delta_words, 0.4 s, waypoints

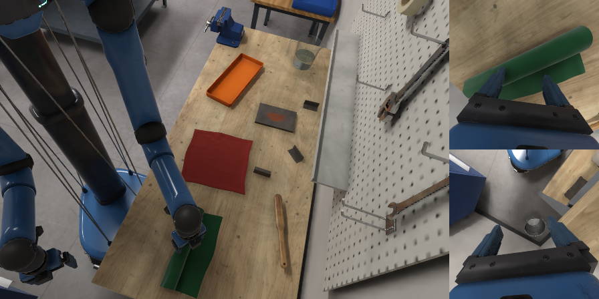R -437 983 156, 0 100 -1, 88 0 47, 94. L -36 977 253, 0 100 -1, 82 1 57, 77. Base. Camera 1930, 7 84 54, 100 -8 0

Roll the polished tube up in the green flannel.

R right 1 tipaway 0 L right 27 up 2 near 9 tipaway 0 B500500500
